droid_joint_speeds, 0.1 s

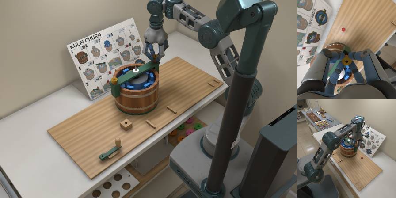R joints 71 -79 35 54 -29 90 -135, 565 -60 222, 0 0 -100, -99 14 0, 22, tips 0 -20 155, 20 0 156, 0 21 156, -21 0 156. Torso joints 583. Base. Camera -372 686 1039, 59 -44 -68, -60 -80 0

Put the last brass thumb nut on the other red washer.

[0.19, -0.20, 0.18, -0.18, -0.06, -0.01, 0.07, 0.96, 0.000, 0.000, 0.000, 0.000, 0.000, 0.000, 0.000, 0.000, 0.000, 0.000, 0.000, 0.000, 0.000, 0.000, 0.000, 0.00]
